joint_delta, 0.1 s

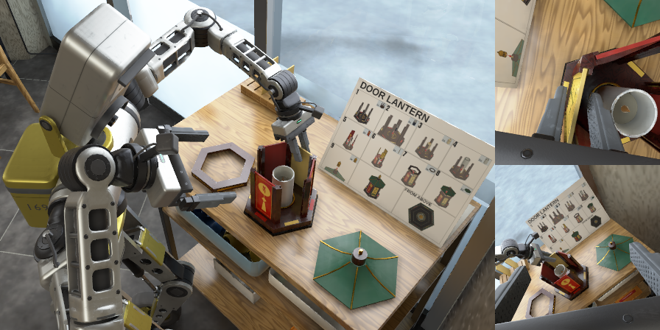R joints 114 60 -39 125 -76 91 58, 322 -167 547, 73 49 -48, 43 -87 -24, 110. L joints 103 59 -110 103 -86 57 2, 501 236 160, 29 -25 -92, -66 -75 -1, 24. Torso joints 415. Base. Camera 410 -696 1133, -4 67 -74, 100 5 -1

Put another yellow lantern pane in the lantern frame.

B500500500
